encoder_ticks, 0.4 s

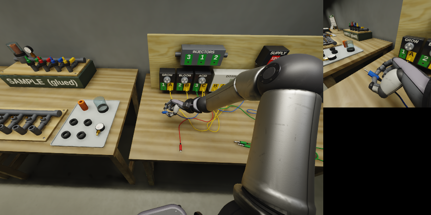R joints 135 26 -2 105 -100 39 96, 518 -118 116, -10 73 -67, 99 14 0, 1, tips 15 28 91, 15 47 92, 5 38 52, -8 37 47. Torso joints 712. Base. Head -12 48. Camera 128 -18 603, 66 -14 -74, -21 -98 0
3584,2339,2029,3238,908,2494,3138,1,15,28,91,15,47,92,5,38,52,-8,37,47,712,0,0,2048,1912,2593

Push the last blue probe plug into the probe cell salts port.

3583,2341,2028,3238,907,2495,3137,0,16,48,79,20,27,77,5,38,52,-8,36,47,712,1,-40,2048,1912,2593
